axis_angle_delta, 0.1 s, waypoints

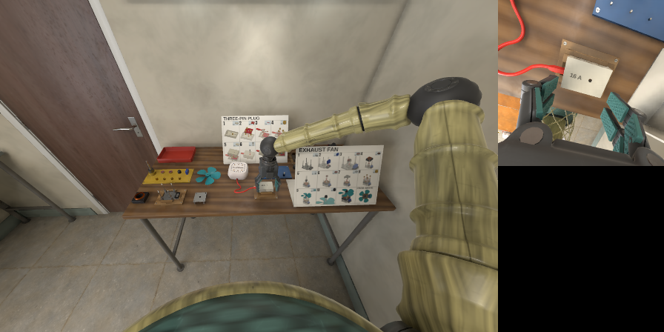R 686 -149 79, -10 0 -100, -4 -100 1, 84. Camera 134 -8 709, 75 -7 -66, -9 -100 0

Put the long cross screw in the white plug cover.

position: 1.3 -0.5 1.1; rotation: 0.07 -0.73 -0.68 0.2; gripper: 7.0
